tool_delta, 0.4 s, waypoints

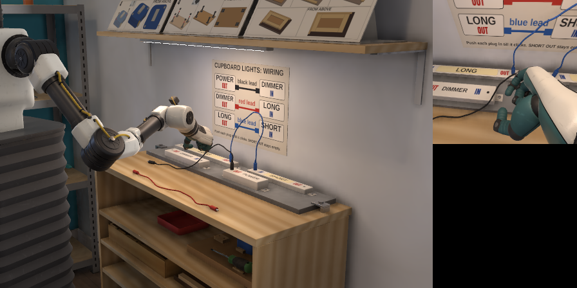R -74 461 1833, -24 80 55, 90 -3 44, 13, tips 18 27 106, 18 66 108, 6 43 74, -10 40 66, -22 39 59. Base. Camera 568, 0 24 97, 100 0 0

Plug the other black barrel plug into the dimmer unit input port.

R500500499t500500500m500500500r500500500l501500499 B509547479
